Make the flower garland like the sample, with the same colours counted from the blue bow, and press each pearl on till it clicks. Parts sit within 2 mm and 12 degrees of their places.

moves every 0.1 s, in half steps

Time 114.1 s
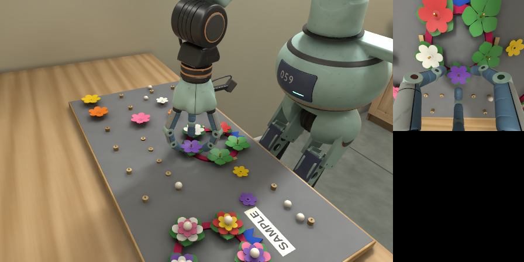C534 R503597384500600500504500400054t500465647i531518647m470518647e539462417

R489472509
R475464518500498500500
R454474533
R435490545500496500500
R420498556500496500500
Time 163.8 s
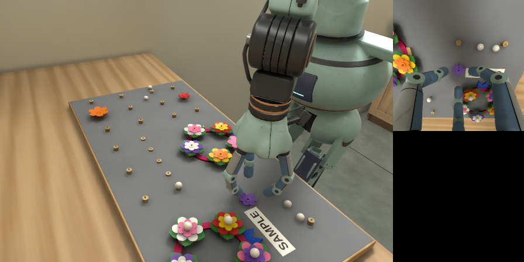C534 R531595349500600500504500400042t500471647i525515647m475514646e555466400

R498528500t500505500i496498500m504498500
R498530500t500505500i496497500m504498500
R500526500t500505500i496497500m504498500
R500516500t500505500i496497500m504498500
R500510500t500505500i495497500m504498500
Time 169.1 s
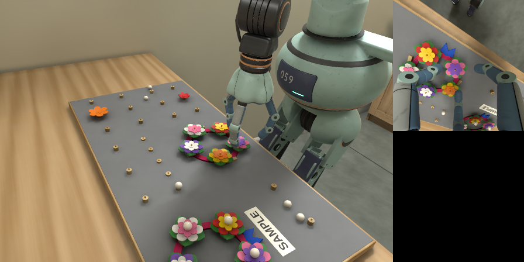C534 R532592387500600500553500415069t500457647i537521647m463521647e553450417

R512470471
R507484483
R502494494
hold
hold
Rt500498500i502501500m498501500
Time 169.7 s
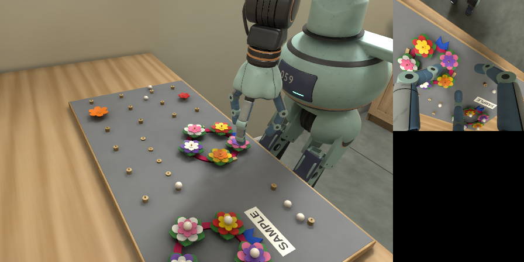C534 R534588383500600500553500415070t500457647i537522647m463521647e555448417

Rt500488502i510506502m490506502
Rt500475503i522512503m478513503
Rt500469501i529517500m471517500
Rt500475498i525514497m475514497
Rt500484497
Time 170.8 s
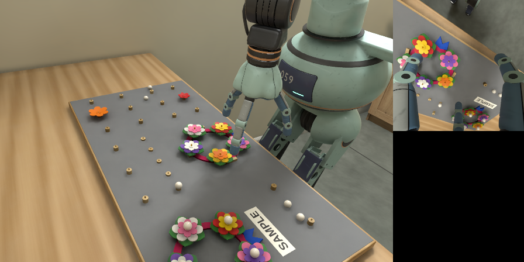C534 R534588383500600500553500415142t500421647i569540647m432540647e555448417

R505502486t500511500i490494500m510494500
R509504479500498500500t500507500i491495500m509494500
R510506475500498500500t500506500i490494500m510494500
R510508475i490494500m510494500
R512508475500498500500t500506500i490494500m510494500
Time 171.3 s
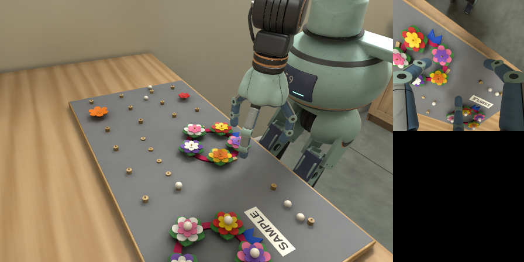C534 R536589377500600500554500416107t500435647i552530647m449530647e556450414

R512506473t500507500i490494500m510494500
R510506473500498500500t500508500i490494500m510494500
R510508473t500508500i490494497m510494497
R510508473500498500500t500509499i490494492m510494492
R512508473t500509500i490494489m510494489
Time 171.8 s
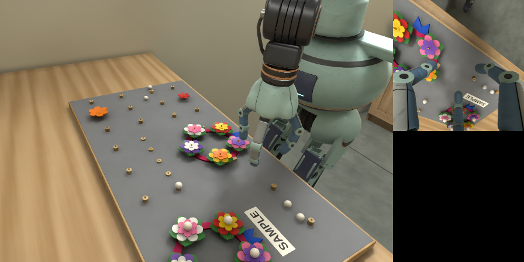C534 R539591370500600501556501417075t500447647i536521644m464521644e558453409

R512508473498498500500t500509500i489494489m510494489
R512508473t500512494i491495493m508495493
R512508473500498500500t500512489i496498496m503498496
R512508473t500512487i498499499m503499499
R510510473t500511491m501500499
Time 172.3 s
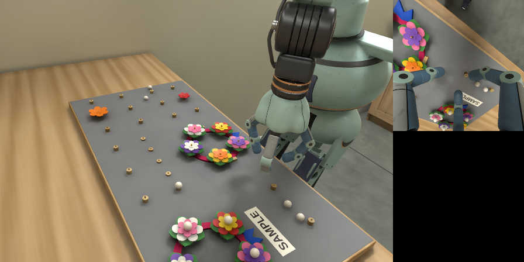C534 R542593363500600501557501418047t500465637i525514633m474515633e560456405

R510508471498498500500t500509499i492495496m508495496
R512508473t500495505i499500500m501499500
R512508473500498500500t500497501
R512510473t500500497m497502502
R512510473500498500500t500505495
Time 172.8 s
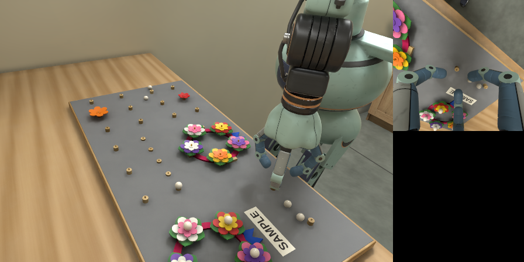C534 R545596355500600500558500419042t500468635i523514632m476513632e562460400

R510510473i494496497m506497497
R510508473t500511494i485491491m515492491
R510508475500498500500t500501500i501500501m499501501
R511506479i506503503m494503503
R507506483498498500500
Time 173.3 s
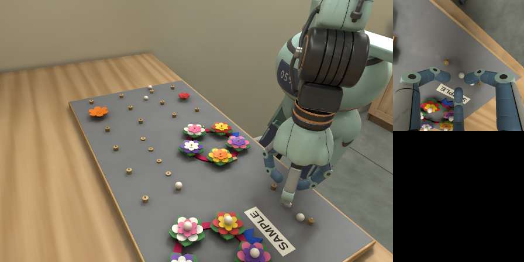C534 R548598348500600501560501420032t500474632i520511631m480512631e563464397

R505504490
R502502494
hold
hold
hold
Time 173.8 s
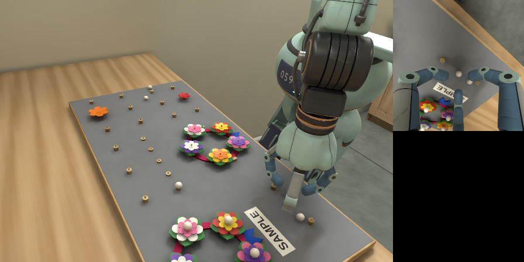C534 R549599347500600500560500420040t500472633i524514633m476514633e564465396

R500516498500492500500t500507500i495497500m505497500
R500530498500486500500t500513500i489494500m510494500
R500532498500488500500t500512500m511494500
R502526500500492500500t500509500i490495500m510494500
R500518500t500498499i498499499m502499499
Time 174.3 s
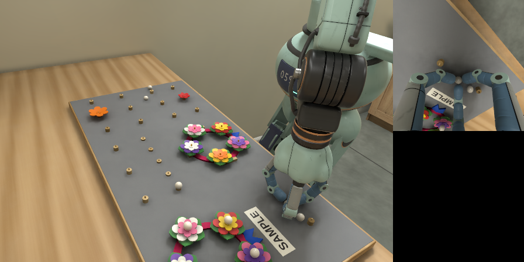C534 R549605347500600500567500426014t500486633i513508633m487507633e563469393

R500510500500498500500t500500499i497498498m503498498
R500504500t500499499i499499499m501500499
Rt500502499i496498498m504498498
Rt500502499i497498499m503498499
hold
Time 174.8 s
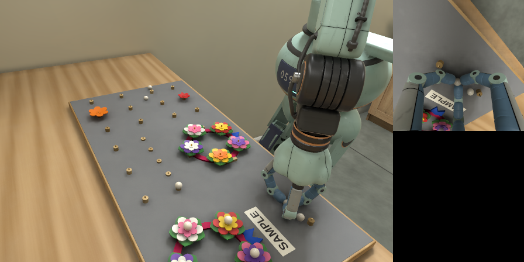C534 R549606347500600500567500426011t500485632i511506631m489506631e563470393

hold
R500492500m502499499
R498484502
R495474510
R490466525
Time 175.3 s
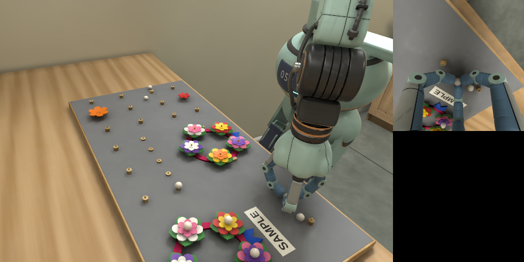C534 R548602348500600500567500426010t500485632i511506632m489506631e563468394

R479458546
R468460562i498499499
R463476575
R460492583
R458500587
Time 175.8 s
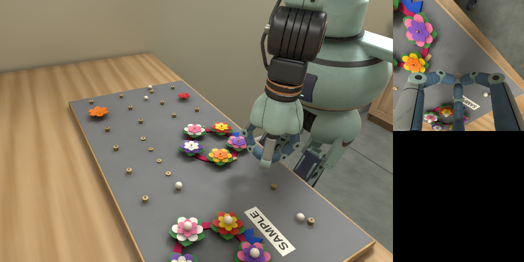C534 R539595367500600499567499426008t500486631i509505631m490505631e558457405

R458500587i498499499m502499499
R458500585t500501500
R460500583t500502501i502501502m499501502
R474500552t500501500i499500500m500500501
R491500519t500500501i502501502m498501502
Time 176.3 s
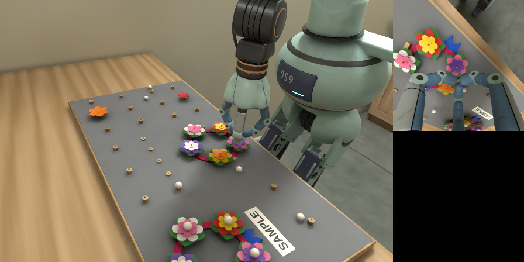C534 R530595386500600499567499426007t500487632i509505631m491505632e550453415

Rt500501501i501501501m499501501
R500500500500500500500t500498501i504503501m496503501
R500500496500512500500t500485502i514508501m486508501
R499500490500528500500i514508500m486508500
R499500482500536500500
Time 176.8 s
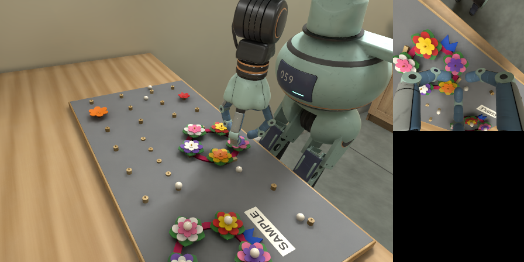C534 R530595384500600499557500418034t500474634i521512633m479512633e551453415

R498500478500536500500t500496499
R498500474500538500500
R498500472500538500500
R498500472500538500500
R498500472500538500500
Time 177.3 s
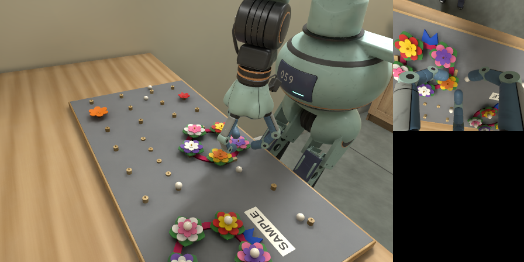C534 R529595377500600500524500403040t500472633i524514632m476514632e551455412

R498500472500538500500
R498502470500538500500
R500506474500536500500
R498508478498536500500
R499510484498534500500
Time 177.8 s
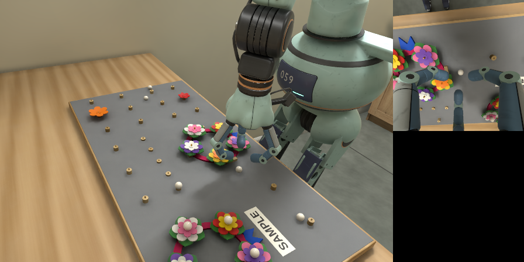C534 R529596370499600500489500401040t500472633i524514632m476514632e552458409

R499510490500530498500
R500506494500518500500
R500502498500508500500
hold
R500500500
Rt500504500i498499500m502499500
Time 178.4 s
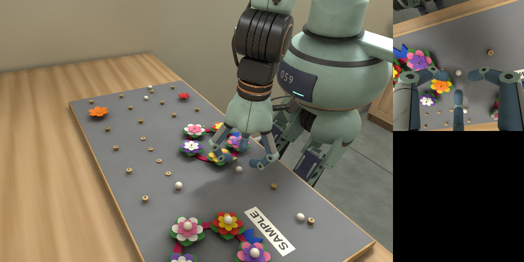C534 R529598369500600500477500403040t500472633i524514632m476514632e551460407

R500506500t500506500i496498500m504498500
R500512500
R498516500t500504499i496498500m504498500
R498516500t500503500i496497500m504498500
R500518500i496498500m504498500
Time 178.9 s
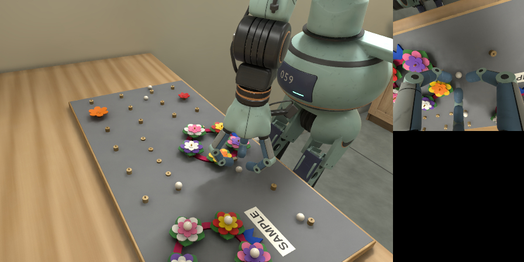C534 R529601369500600500478500403029t500479633i519511632m480512632e551462406

R500520500t500501499i496497498m504497498
R500520500t500499500i499499500m501499500
R500518500t500503498i495497497m505497497
R500514500t500500501i500500501m500500501
R500510500t500503498i496498498m504498498
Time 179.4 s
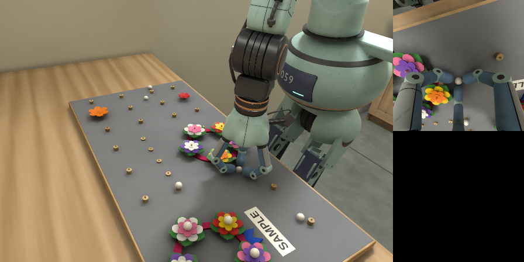C534 R529606369500600500478500403019t500481632i515508631m485508631e549465404

Rt500499501i502502502m498501502
hold
hold
Rt500505501i497498501m504498501
Rt500505500
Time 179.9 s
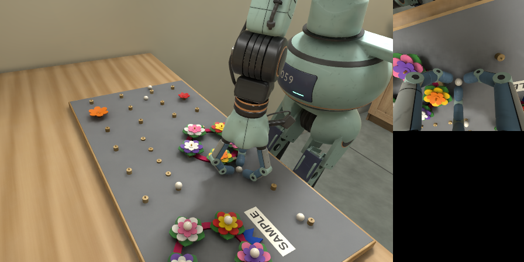C534 R529606369500600500478500403021t500481633i516510633m484509633e549466404

Rt500505500i496497500
Rt500500499i499499499m501499499
Rt500502498i496498497m504498497
hold
hold
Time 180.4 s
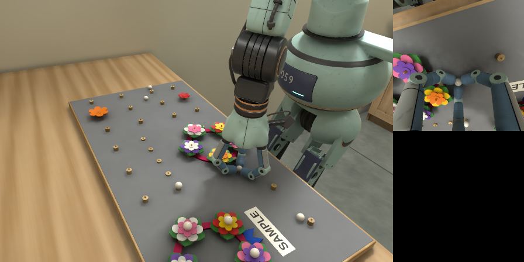C534 R529606369500600500478500403011t500486631i511507631m489506632e549466404

Rt500502500i498499499m502499499
hold
hold
hold
R500494500
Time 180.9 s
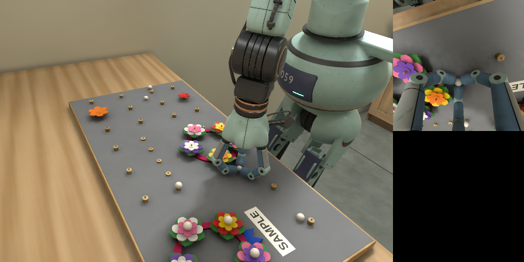C534 R529606369500600500478500403010t500486632i511507631m489506632e549466404

R500486502
R497474514
R492466531
R486458553
R481458576
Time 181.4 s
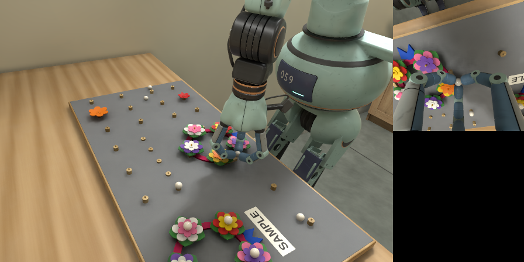C534 R527599375500600500478500403010t500486632i511507631m489506632e549458410

R479474594500500500500
R477494600
R479504592
R481504576
R486504553
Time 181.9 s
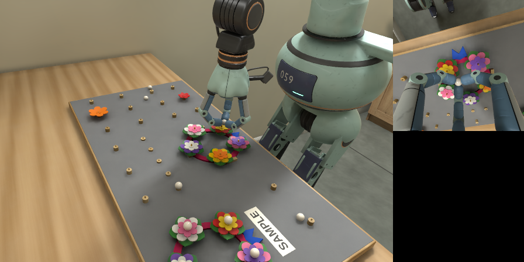C534 R521596400500600499478499403010t500486632i511507631m489506632e544452423

R492504535
R497504516
hold
hold
hold
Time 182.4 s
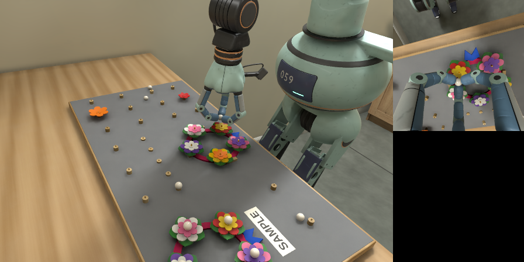C534 R520596404500600500478500403010t500486632i511507631m489506632e543452425

R504506500
R508512499
R506516500
R502514500
R500512500
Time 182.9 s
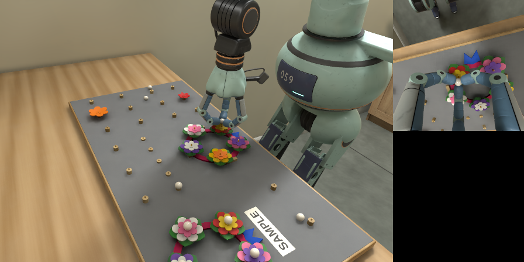C534 R522599404500600500478500403010t500486632i511507631m489506632e542454423

R500512500
R500508500
hold
R500500500
hold
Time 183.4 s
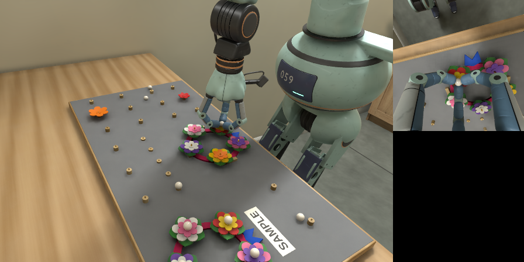C534 R522601404500600500478500403010t500486632i511507631m489506632e541455422

Rt500501499i499499500m501499500
Ri499500500
Rt500499500i501501500m499501500
R500494500t500497500i502501499m498501499
R500486500
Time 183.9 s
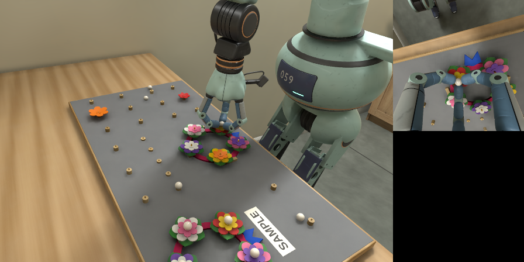C534 R522600404500600500478500403013t500485632i512508632m488507632e541454423

R502482500i502501500m498501500
R502480502m498501501
Rt500499501i501501501m498501501
R500496500
Ri501500501
hold
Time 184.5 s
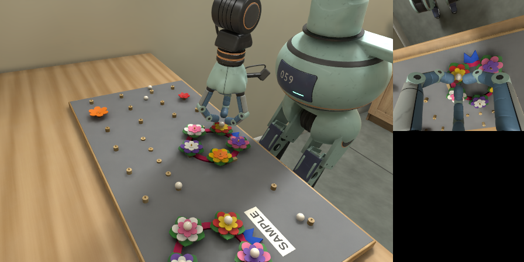C534 R522597404500600500478500403018t500483633i514509632m485508632e543452424

Rt500505500i496498501m504498501
Ri496498500m504498500
R500502500t500505500i496497500m504497500
Rt500505500i495497500m505497500
R500502500t500505500
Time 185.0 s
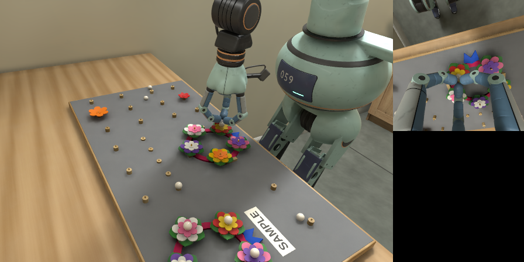C534 R522597404500600500478500403006t500490633i509505633m491505633e543452424

R500502500t500505500i495498500m505498500
R500504500t500505500i495497500m505497500
R500506500t500502498i496498497m504498497
R500508500t500505497i493496495m507496495
R500510500t500507495i491495493m509495493
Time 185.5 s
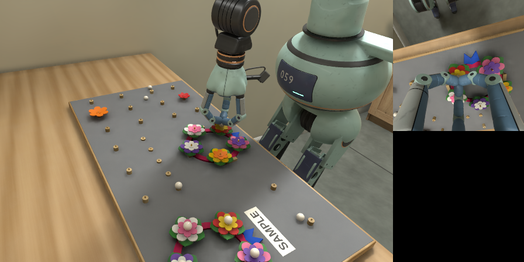C534 R522598404500600500478500403000t500493632i507504633m493504633e543453424

R500512500t500514490i482489484m518489484
Rt500519484i475486473m525485473
Rt500519483i474486472m526485472
Rt500519484m524486474
Ri475486474
R498506500i476486474
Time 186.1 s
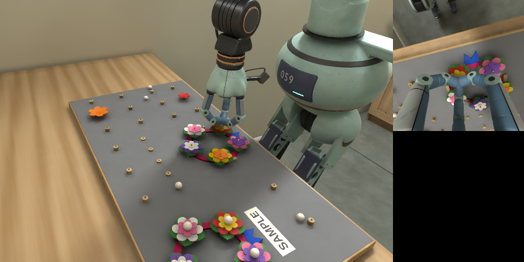C534 R522599404500600500478500403000t500495631i506504632m495504632e542453423

R498494500t500509491i484491484m515490484
R498482502t500492499i503501496m497501496
R493480511t500480502i517509501m483509501
R481486521500498500500t500479504i518511502m481511502
R467494537500496500500t500484504
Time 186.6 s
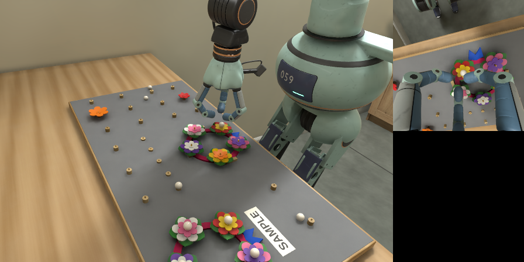C534 R519595407500600500479500402030t500476633i520511632m481511632e543451426

R452498552t500493501
R442500562500498500500t500498499
R437500569500498500500
R433500573500496502500
R433500573
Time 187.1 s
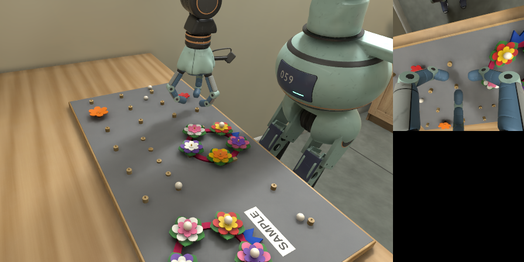C534 R502595425500600499481499402040t500472633i524514633m476514633e535452437

R433500573502498500500
R433500573502498500500
R435500571502498502500
R435500571502496502500
R435500571
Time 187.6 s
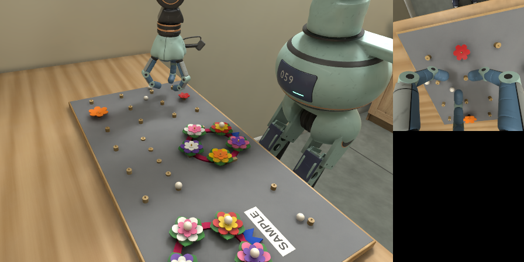C534 R484595444500600500484500401040t500472633i524514633m476514633e527455449

R435502571500498500500
R442508564500498500500
R452514552
R465514537502498502500
R479514522
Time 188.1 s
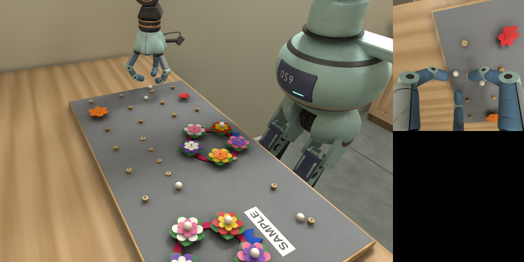C534 R471598458500600500486500401040t500472633i524514633m476514633e520462458

R491508511500498502500
hold
R500500500500500500500
hold
hold
R500516498t500508500i495497500m505497500
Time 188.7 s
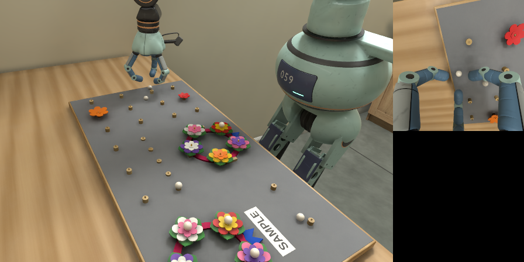C534 R471599459500600500486500401040t500472633i524514633m476514633e519463459

R500530498t500514500i489494500m511494500
R500532498i489494500
R500526498t500509500i490494500m510494500
R498516500t500499499i497498498m503498498
R500510500t500500499i497498500m504498500
